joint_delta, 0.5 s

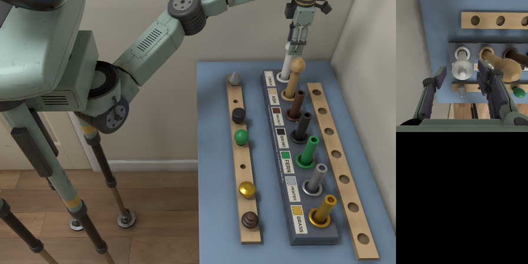R joints -53 109 85 49 78 106 2, 800 296 199, 0 0 -100, 0 -100 0, 61. Torso joints 619. Base. Camera 475 -631 901, 1 62 -78, 100 -1 0

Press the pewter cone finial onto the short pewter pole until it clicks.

R380512457673462500434500 B500500500
